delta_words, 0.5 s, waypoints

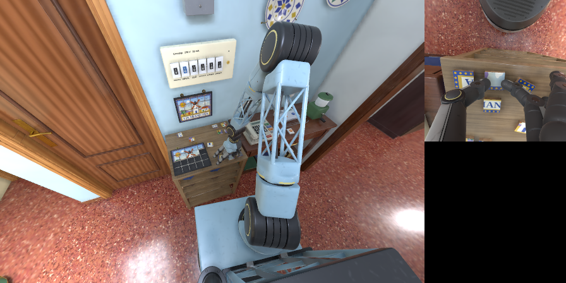R 133 863 559, 0 100 0, -93 0 -36, 21, tips 0 -22 176, 30 114 165, 0 23 179, -30 114 166. Camera 894, 0 78 62, 100 0 0

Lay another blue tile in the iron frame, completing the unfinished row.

R left 6 up 17 away 1 cw 3 close 15t500510496i500486509m500485495r500487509
